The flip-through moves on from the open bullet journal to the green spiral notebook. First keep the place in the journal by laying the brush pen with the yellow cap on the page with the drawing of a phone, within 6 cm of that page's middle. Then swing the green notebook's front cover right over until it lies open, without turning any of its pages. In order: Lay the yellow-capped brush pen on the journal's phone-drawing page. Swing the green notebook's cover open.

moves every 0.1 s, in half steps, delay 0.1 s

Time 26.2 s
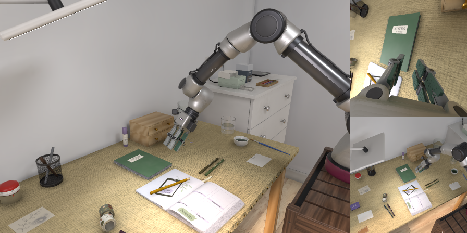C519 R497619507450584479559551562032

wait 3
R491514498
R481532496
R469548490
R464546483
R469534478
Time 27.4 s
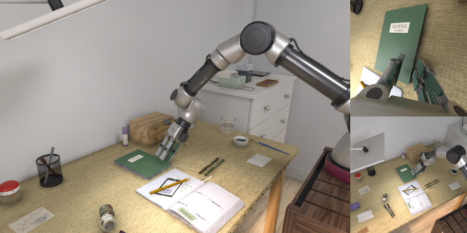C519 R488630503450584479559551563032

R499480494
R499466494
R496456493
R494446489
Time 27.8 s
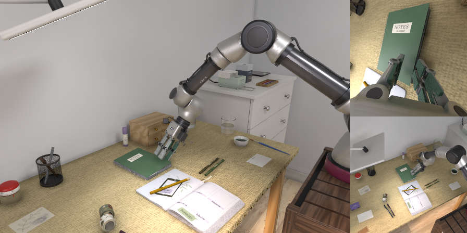C519 R487626502450584479559551563033

R490440484
R488444480
R486452480
R491472488498500500500
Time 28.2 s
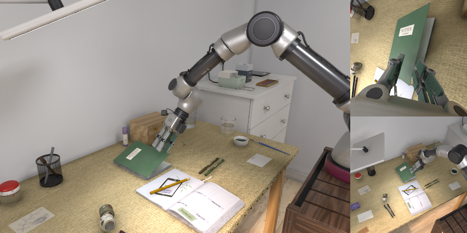C519 R485616499450584479559551563032

hold
hold
R502496500
hold
